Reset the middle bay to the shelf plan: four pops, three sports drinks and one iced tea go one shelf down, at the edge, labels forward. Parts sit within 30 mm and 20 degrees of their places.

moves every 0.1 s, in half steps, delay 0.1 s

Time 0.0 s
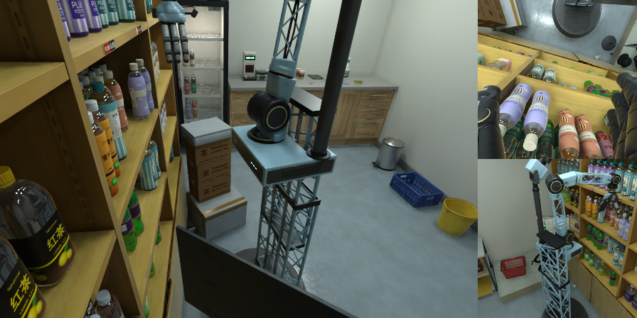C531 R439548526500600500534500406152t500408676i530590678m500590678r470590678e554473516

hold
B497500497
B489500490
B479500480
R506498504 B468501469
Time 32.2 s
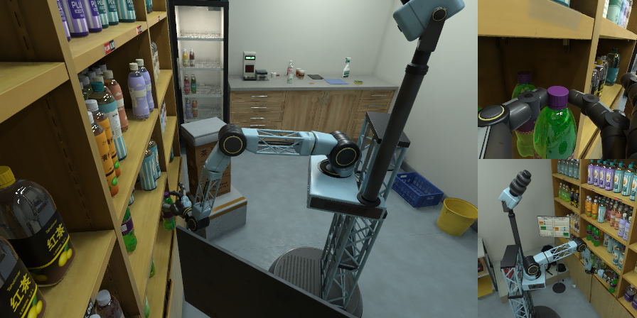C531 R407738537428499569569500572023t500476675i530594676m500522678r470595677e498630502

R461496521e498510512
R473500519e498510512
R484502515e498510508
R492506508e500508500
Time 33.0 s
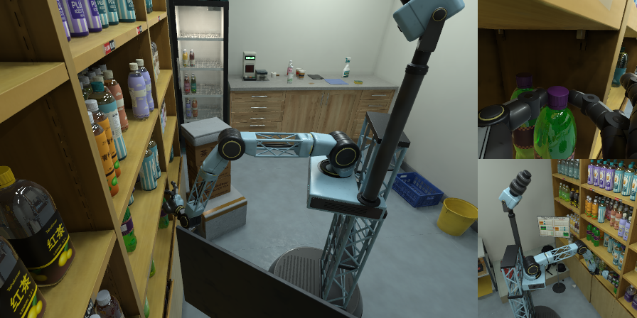C531 R397741542427500568568500573023t500476675i530594676m500522678r470595677e497636505

R502506500
hold
hold
R502508502t500519493m500470487
R502510502t500506498m500489497
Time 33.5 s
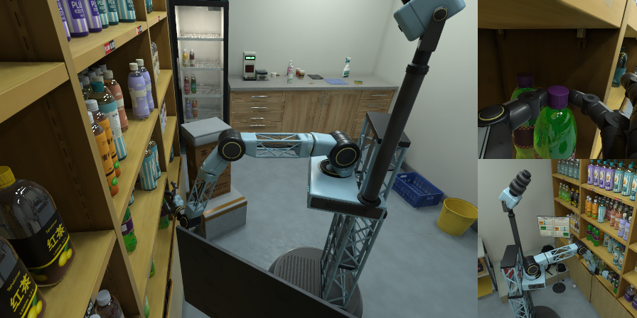C531 R397741542427499568568500573023t500476675i530594676m500522678r470595677e497637504

Rt500499500m500500501
Rm500501500
hold
R502504500500500498500t500500499m500500499
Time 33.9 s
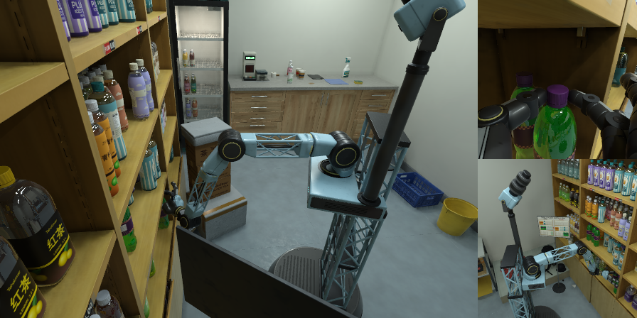C531 R397742542427499568568500573027t500474676i530594676m500524679r470595677e497638504

Rt500497500i500502499m500502500r500502499
Rt500493500i500511494m500507500r500511494
Rt500488500i500517491m500510500r500517491
R500500502i500521487r500522486
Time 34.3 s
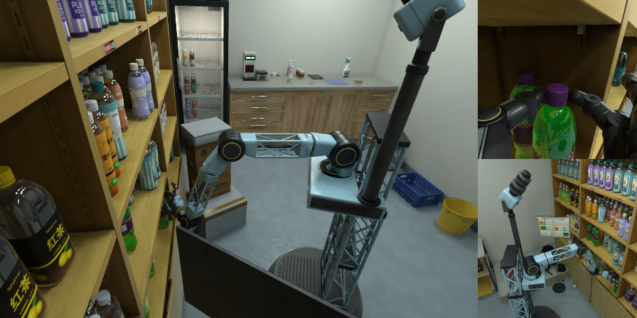C531 R397742542427500568568500573033t500471676i530597675m500527678r470598675e497638504

Rt500495500r500516489
Ri500511493r500512491
Ri500507495r500507494
R500500498i500506496
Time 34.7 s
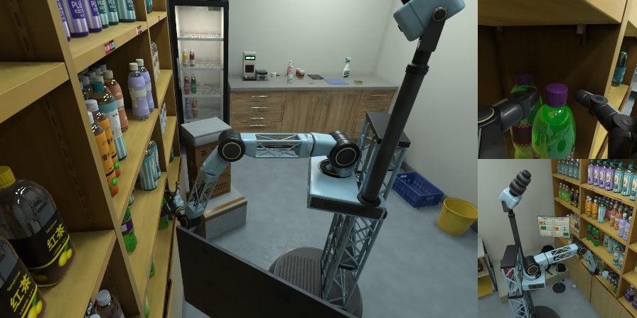C531 R397742543427500569569500573049t500462676i530619662m500535678r470620661e497638505

Rr500503497
hold
Ri500501499
hold
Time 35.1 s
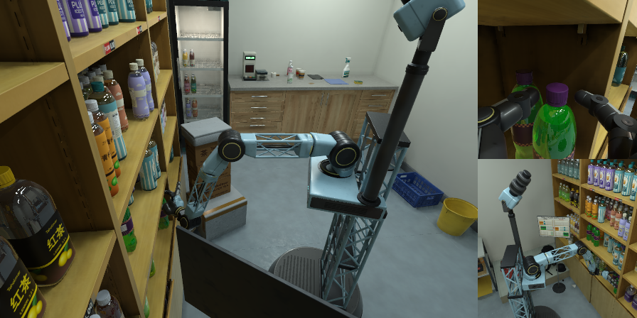C531 R397742542427500568568500573049t500462676i530624657m500535678r470622659e497638504

Rr500504496
R506500494t500497500m500504500
R519500483t500493500m500507500
R537500467t500492500m500508500
R554500452r500503497
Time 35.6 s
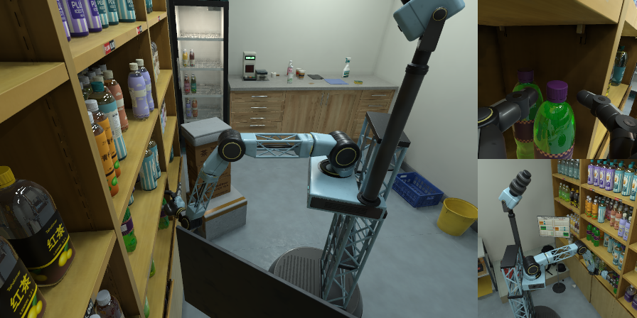C531 R400743540427500568568500573057t500459676i530624657m500539678r470622659e497637504

R568500444
R578498444r500503497
R579496458500500500500
R575490476500498500500
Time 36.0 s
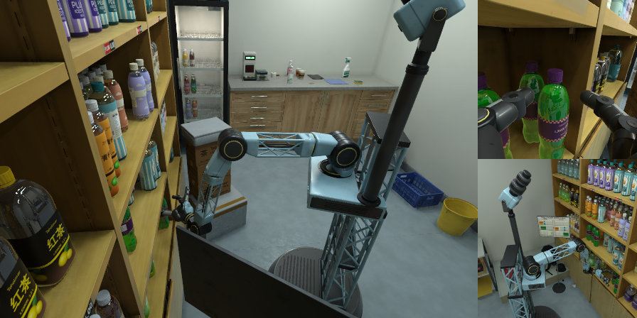C531 R414742529427500568568500573065t500455676i530624657m500543678r470621660e498633498

R567472476500490502500
R559448460500482502500r500503497
R550428444500474502500
R538418433500470500500
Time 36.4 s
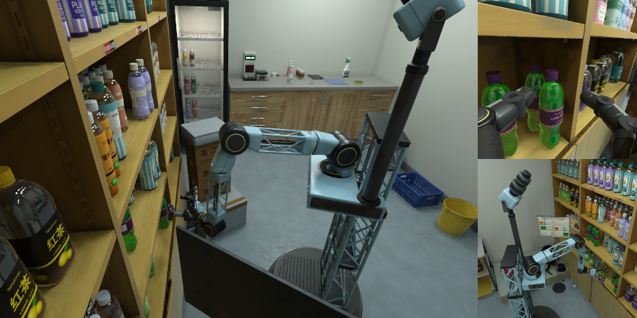C531 R427735522421501561561500579065t500455676i530624657m500543678r470620661e499624495

R530416427502468500500r500503497
R522412425502466502500e533412467
R518412425500466502500r500503497
R514412424500466502500r500503497
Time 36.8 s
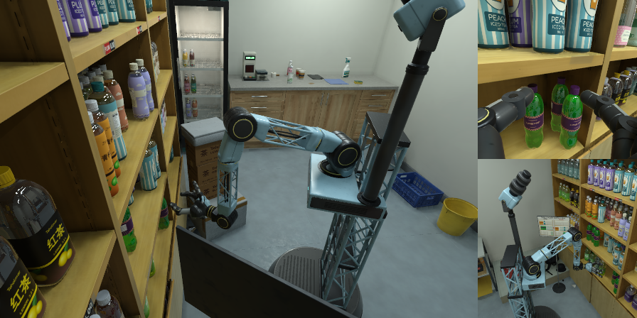C531 R432718507409500541541500591066t500455676i530624657m500543678r470619662e505605489

R514412424500466500500r500503497
R512412422500464500500r500503497
R510412424500464502500r500503497
R510414426500466502500r500504496
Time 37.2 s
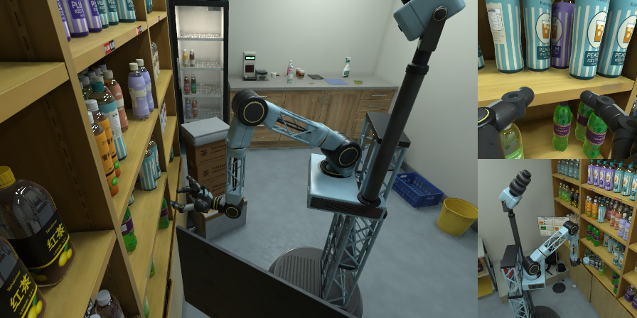C531 R435701490402501518518500598066t500455676i530624657m500543678r470616664e513587487

R510414424500466500500e554420496
R510412422500464500500r500506495
R510412422500464502500
R508414426500464502500
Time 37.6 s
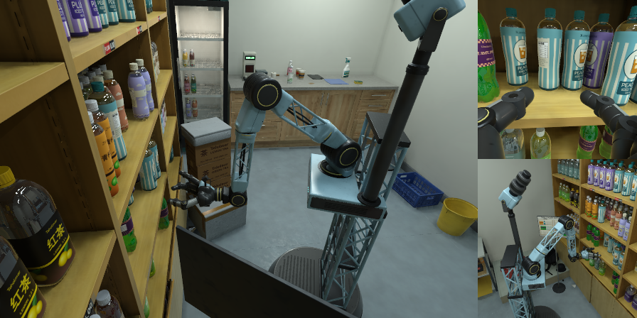C531 R437683474400500494494500600066t500454676i530624657m500543678r470616664e524571486

R506414424500464500500r500505496
R504412424502464500500r500505496e562432516
R500412424502464500500r500505496
R492414422500464500500r500504496
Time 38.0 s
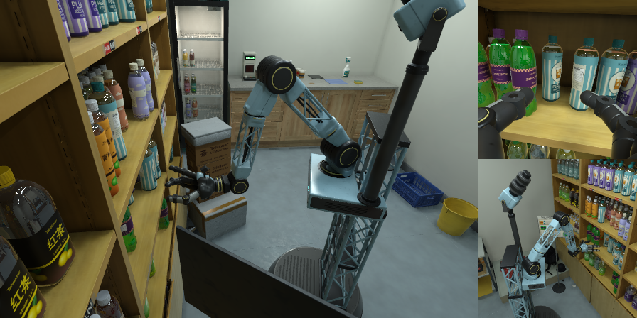C531 R438666458404500470470500596066t500454676i530624657m500543678r470621660e535557489

R482418425500466500500
R468426433500470500500
R452444446500478500500
R437468464500486500500
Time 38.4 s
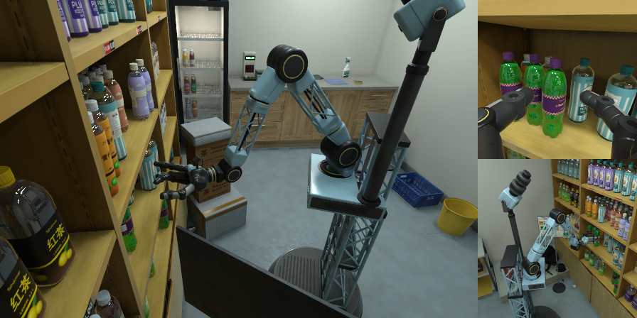C531 R434650443413500451451500587066t500454676i530624657m500543678r470624657e545548493

R437488478e480516495
R444496484
R464500487
R482500495
